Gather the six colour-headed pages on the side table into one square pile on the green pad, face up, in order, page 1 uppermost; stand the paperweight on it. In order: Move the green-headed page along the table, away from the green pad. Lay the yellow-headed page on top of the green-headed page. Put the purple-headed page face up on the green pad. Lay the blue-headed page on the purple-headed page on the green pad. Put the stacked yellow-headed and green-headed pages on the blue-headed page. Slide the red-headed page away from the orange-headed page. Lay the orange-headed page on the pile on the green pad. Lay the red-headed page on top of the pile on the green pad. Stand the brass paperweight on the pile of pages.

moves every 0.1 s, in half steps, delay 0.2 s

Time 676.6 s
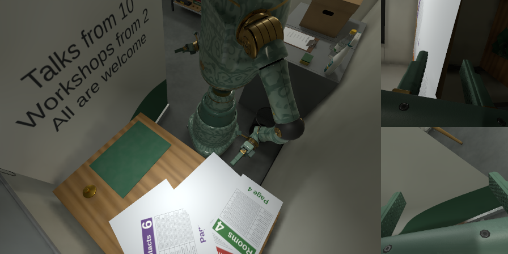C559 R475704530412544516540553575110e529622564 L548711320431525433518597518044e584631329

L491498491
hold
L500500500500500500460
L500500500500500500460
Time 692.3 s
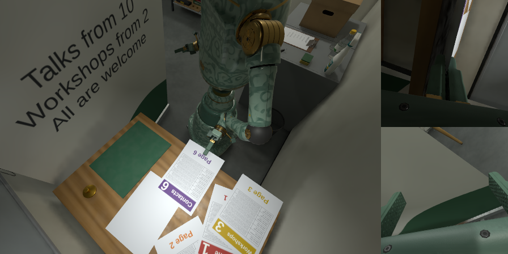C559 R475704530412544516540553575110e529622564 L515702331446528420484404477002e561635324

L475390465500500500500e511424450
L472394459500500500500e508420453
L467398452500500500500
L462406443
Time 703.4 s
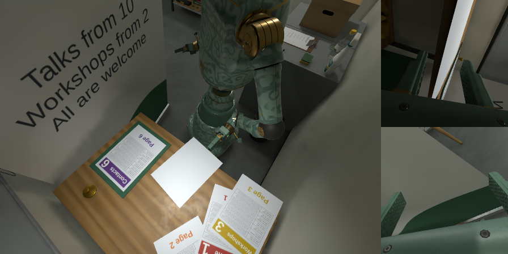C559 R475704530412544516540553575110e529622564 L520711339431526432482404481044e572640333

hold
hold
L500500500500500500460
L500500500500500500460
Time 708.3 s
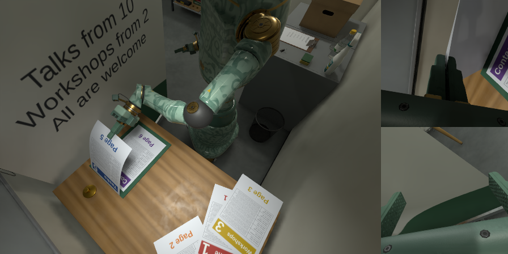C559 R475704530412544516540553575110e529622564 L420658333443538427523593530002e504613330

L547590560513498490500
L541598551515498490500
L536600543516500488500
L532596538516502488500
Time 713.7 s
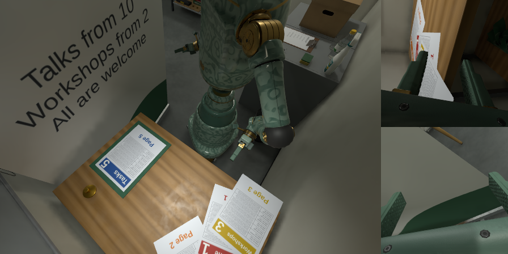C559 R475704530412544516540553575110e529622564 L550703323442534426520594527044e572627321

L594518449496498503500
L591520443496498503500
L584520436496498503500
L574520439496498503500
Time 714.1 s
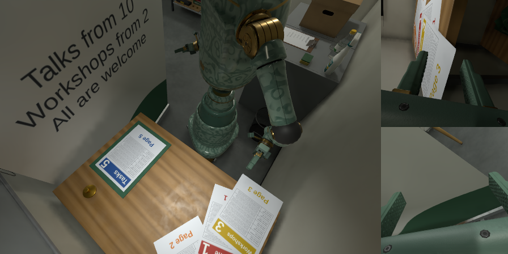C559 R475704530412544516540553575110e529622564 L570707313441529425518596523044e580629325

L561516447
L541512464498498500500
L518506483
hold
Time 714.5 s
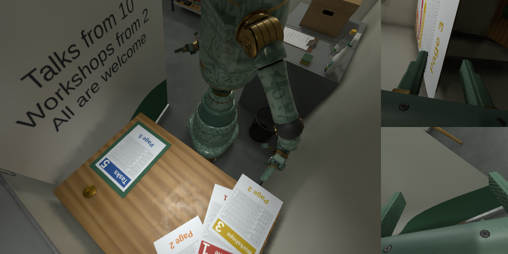C559 R475704530412544516540553575110e529622564 L586710300440526424515597520044e586633332

hold
hold
L483500478
L468498458e470494476
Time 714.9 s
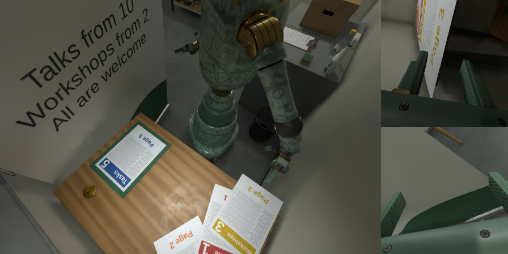C559 R475704530412544516540553575110e529622564 L588711298440525424515597520044e586634334

L460498447
L463498455
L478498473
L492498489
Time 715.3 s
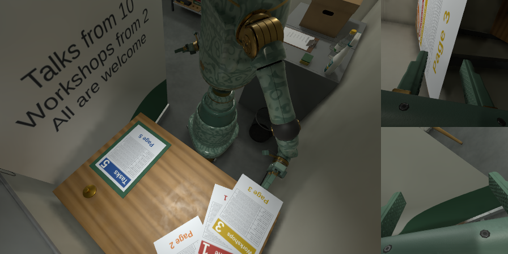C559 R475704529412544516540553575110e529622564 L582711290440525424515597520044e581633329

hold
L500500500500500500460
L500500502500500500460
L500500502500500500460
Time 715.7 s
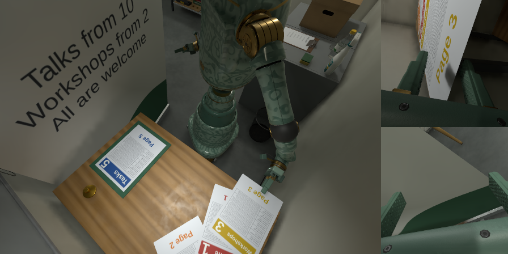C559 R475704530412544516540553575110e529622564 L580711288441525424515597520044e580632328

L500500500500500500489
hold
hold
hold
L483474506
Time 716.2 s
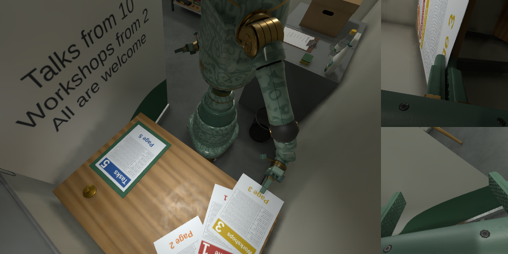C559 R475704530412544516540553575110e529622564 L580711288441525424515597520002e580633328

L463446511502500498500
L445420514
L437410515
L433404515
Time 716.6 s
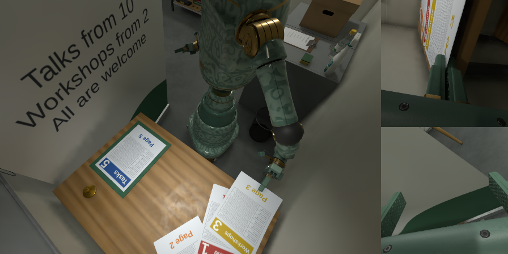C559 R475704530412544516540553575110e529622564 L575704289442527423517596521002e579626322

L431406514
L427408512500502502500
L422410507500502500500
L419414501500502500500
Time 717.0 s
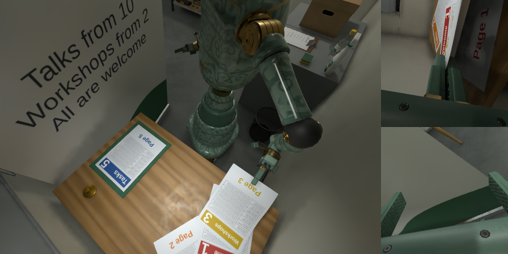C559 R475704530412544516540553575110e529622564 L562685293442527424517596522002e577606311

L419418495
L417422483
L414424474
L411430470
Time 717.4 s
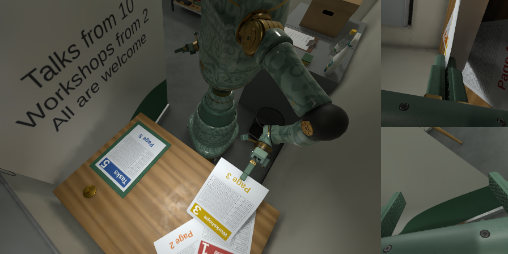C559 R475704530412544516540553575110e529622564 L544666292442528424517596522002e579583308

L409434470
L406438475
L402442481e511476507
L400448492500500500500
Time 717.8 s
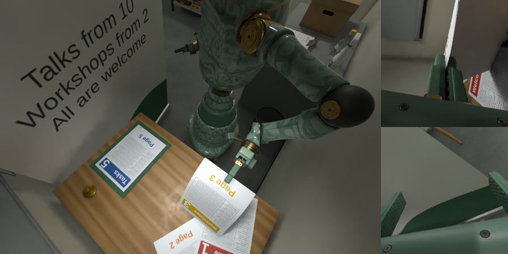C559 R475704530412544516540553575110e529622564 L525653286441528424517596522002e581571310

L397454500
L392466511
L392478521
L393488531
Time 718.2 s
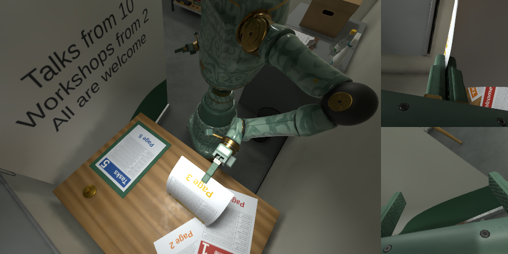C559 R475704530412544516540553575110e529622564 L503643285441528424517596523002e580574309

L394492539500500500500
L393494541
L393496541
L395496541
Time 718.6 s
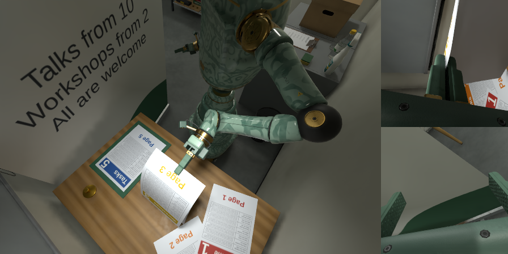C559 R475704530412544516540553575110e529622564 L481641293441529424518596523002e569590306

L395498543502500500500
L395498543
L395498541e402556524
L395500541500500500500e399546530
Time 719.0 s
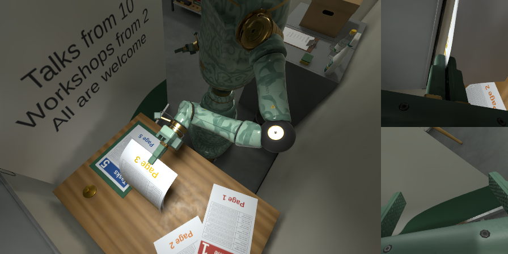C559 R475704529412544516540553575110e529622564 L461641300442530424518595524002e556603307

L395500543
L395502543
L395502541
L397502541
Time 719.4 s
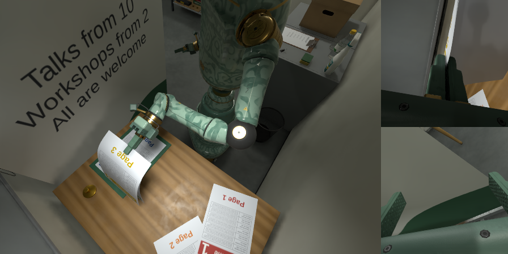C559 R475704530412544516540553575110e529622564 L436641310442530424518595524002e530616315

L403506542502500500500
L431534544504500497500
L468562547505502495500
L514570557507502495500
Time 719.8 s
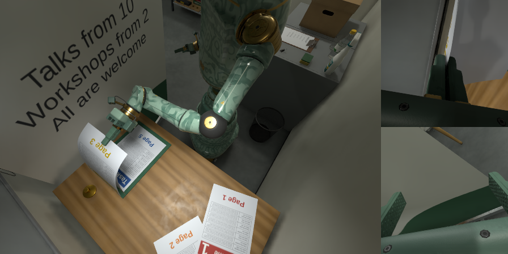C559 R475704530412544516540553575110e529622564 L416644319443532424519595525002e512619327

L546562568509500495500
L559562575509500495500
L559570575509500493500
L554582567511500490500
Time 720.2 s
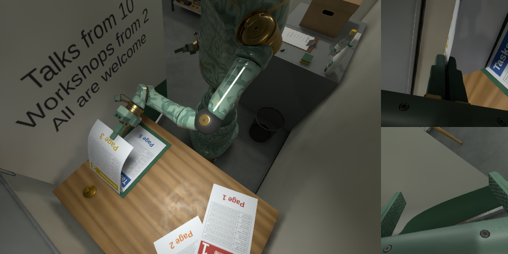C559 R475704529412544516540553575110e529622564 L421656330443537427523593530002e512625331

L546590558513498490500
L539598549515498490500
L534600544514500488500
L529596536514502488500
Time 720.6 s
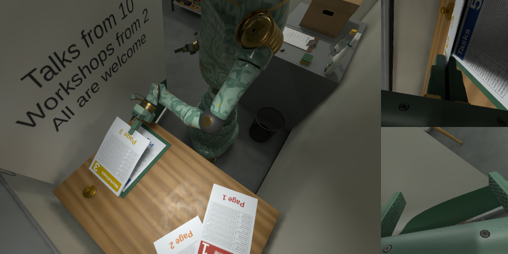C559 R475704530412544516540553575110e529622564 L433676345447548430529588538002e518637339

L525588533514500488500
L524580529515500490500
L523572531513500492500
L522562525509500493500
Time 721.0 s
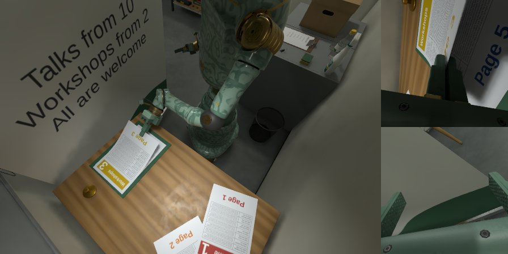C559 R475704530412544516540553575110e529622564 L438695352451559436536581547002e519641344

L517550522507500495500
L510530513
hold
hold
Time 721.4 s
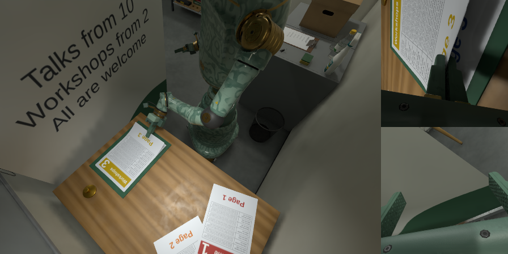C559 R475704530412544516540553575110e529622564 L441705356453564439538577551002e519643347

hold
hold
L500498500500500500511
hold
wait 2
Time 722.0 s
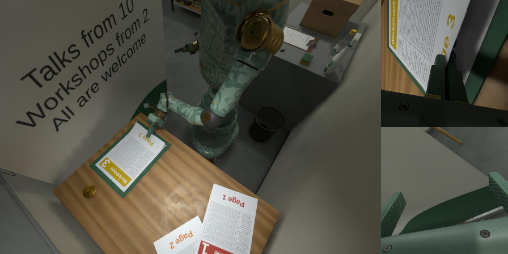C559 R475704530412544516540553575110e529622564 L441705356453564439538577551013e519644348

L505500503
L517498520
L529490536
L532468544502500498500
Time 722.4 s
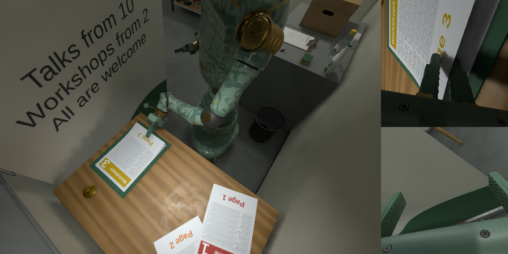C559 R475704530412544516540553575110e529622564 L442705357453564439538577551013e520644348

L531448534505500495487
L539440503507498495500e528498472
L552446468509494495500
L562470439509492495500
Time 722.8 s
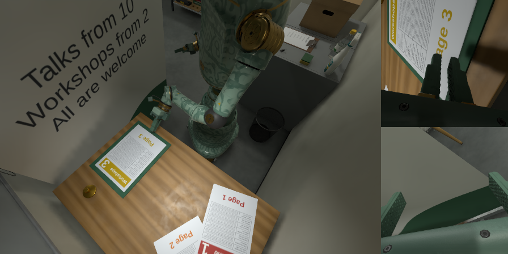C559 R475704530412544516540553575110e529622564 L449698365454567441540575553000e526646346

L568494420507490495500
L570506411505488495500
L570508411505488495500
L568508412508490497500
